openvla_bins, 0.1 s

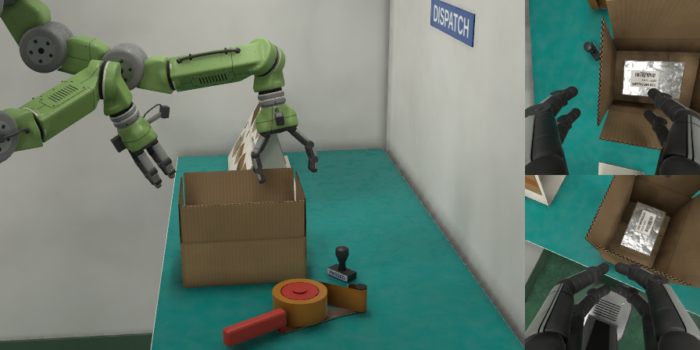R -223 2 1721, 41 78 47, 47 26 -84, 7, tips 18 -12 146, 18 11 146, -18 11 147, -18 -11 147. L 54 -9 1738, 20 97 13, -98 21 -4, 100, tips 18 58 147, 18 -58 147, -18 -58 147, -18 58 147. Base. Camera 765, -2 -95 -32

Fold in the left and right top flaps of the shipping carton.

133 134 130 128 128 128 14 128 128 128 128 128 128 128 128 128 128 128 128 124 136 130 128 128 128 203 128 128 128 128 128 128 128 128 128 128 128 128 128 128 128
